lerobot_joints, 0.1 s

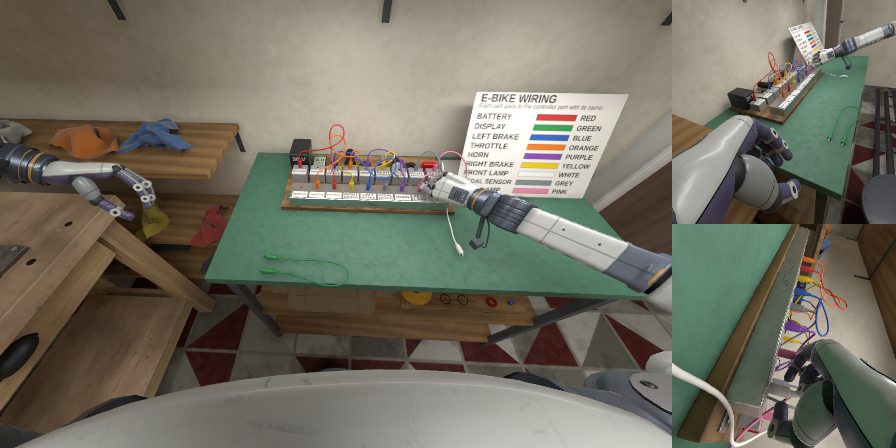R joints 39 72 -60 103 15 -1 -11, 621 -337 72, 89 -15 -44, 23 96 13, 14, tips 16 26 107, 18 67 108, 7 44 67, -10 43 58, -22 41 53. L joints 76 79 -76 78 142 -84 -45, 466 406 180, -33 -44 -83, -63 76 -15, 24, tips 15 -28 124, 21 -66 125, 4 -66 125, -12 -67 122, -27 -69 109. Torso joints 673. Base. Camera 125 -4 538, 61 -3 -79, -5 -100 0
{"right_j1.pos": 38.7, "right_j2.pos": 72.4, "right_j3.pos": -59.6, "right_j4.pos": 103.0, "right_j5.pos": 15.1, "right_j6.pos": -0.9, "right_j7.pos": -11.0, "right_grip.pos": 15, "right_thumb_x.pos": 16.2, "right_thumb_y.pos": 26.3, "right_thumb_z.pos": 106.6, "right_index_x.pos": 17.9, "right_index_y.pos": 66.8, "right_index_z.pos": 107.6, "right_middle_x.pos": 6.6, "right_middle_y.pos": 43.9, "right_middle_z.pos": 66.8, "right_ring_x.pos": -9.9, "right_ring_y.pos": 42.9, "right_ring_z.pos": 57.9, "right_little_x.pos": -22.1, "right_little_y.pos": 40.6, "right_little_z.pos": 53.4, "left_j1.pos": 76.3, "left_j2.pos": 78.6, "left_j3.pos": -75.7, "left_j4.pos": 78.2, "left_j5.pos": 141.8, "left_j6.pos": -84.0, "left_j7.pos": -45.0, "left_grip.pos": 25, "left_thumb_x.pos": 15.1, "left_thumb_y.pos": -27.5, "left_thumb_z.pos": 124.4, "left_index_x.pos": 21.0, "left_index_y.pos": -66.1, "left_index_z.pos": 125.4, "left_middle_x.pos": 4.1, "left_middle_y.pos": -66.5, "left_middle_z.pos": 125.0, "left_ring_x.pos": -12.4, "left_ring_y.pos": -67.2, "left_ring_z.pos": 121.7, "left_little_x.pos": -27.4, "left_little_y.pos": -68.8, "left_little_z.pos": 109.3, "t1.pos": 673.4, "forward.pos": 0.0, "left.pos": 0.0, "turn_left.pos": 0.0}

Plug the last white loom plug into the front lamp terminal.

{"right_j1.pos": 38.2, "right_j2.pos": 72.5, "right_j3.pos": -59.1, "right_j4.pos": 103.4, "right_j5.pos": 15.1, "right_j6.pos": -1.0, "right_j7.pos": -11.0, "right_grip.pos": 14, "right_thumb_x.pos": 16.8, "right_thumb_y.pos": 26.9, "right_thumb_z.pos": 106.7, "right_index_x.pos": 17.7, "right_index_y.pos": 67.5, "right_index_z.pos": 107.6, "right_middle_x.pos": 6.6, "right_middle_y.pos": 44.0, "right_middle_z.pos": 72.5, "right_ring_x.pos": -9.8, "right_ring_y.pos": 40.8, "right_ring_z.pos": 64.1, "right_little_x.pos": -21.7, "right_little_y.pos": 40.3, "right_little_z.pos": 57.2, "left_j1.pos": 76.3, "left_j2.pos": 78.6, "left_j3.pos": -75.7, "left_j4.pos": 78.2, "left_j5.pos": 141.8, "left_j6.pos": -84.0, "left_j7.pos": -45.0, "left_grip.pos": 24, "left_thumb_x.pos": 15.2, "left_thumb_y.pos": -27.5, "left_thumb_z.pos": 124.4, "left_index_x.pos": 21.0, "left_index_y.pos": -66.4, "left_index_z.pos": 124.7, "left_middle_x.pos": 4.1, "left_middle_y.pos": -65.8, "left_middle_z.pos": 125.5, "left_ring_x.pos": -12.4, "left_ring_y.pos": -67.1, "left_ring_z.pos": 121.7, "left_little_x.pos": -27.3, "left_little_y.pos": -68.6, "left_little_z.pos": 109.3, "t1.pos": 673.4, "forward.pos": 0.0, "left.pos": -0.2, "turn_left.pos": 0.0}
